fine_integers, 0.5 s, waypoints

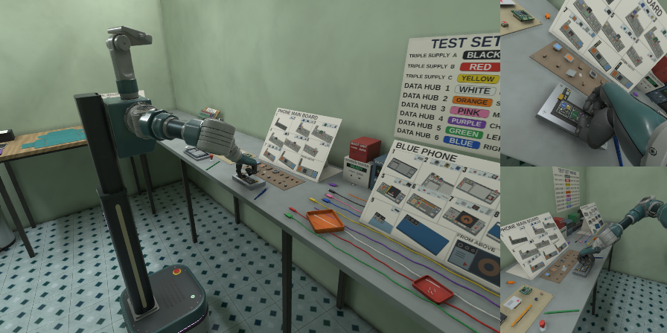R 437 -228 26, 5 2 -100, 100 -2 5, 5, tips 18 33 106, 18 61 108, 6 44 73, -10 40 65, -21 40 58. Base. Camera -192 -1189 565, 51 76 -39, 82 -58 -5
43710,-22773,2551,22281,21848,687,454,1752,3295,10617,1794,6121,10771,599,4376,7302,-995,4001,6515,-2135,3973,5844,0,0,0

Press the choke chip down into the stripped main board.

43668,-22981,3146,22271,21850,693,433,1816,3325,10632,1751,6120,10756,599,4376,7402,-995,4000,6615,-2135,3873,5944,-2,-13,-1
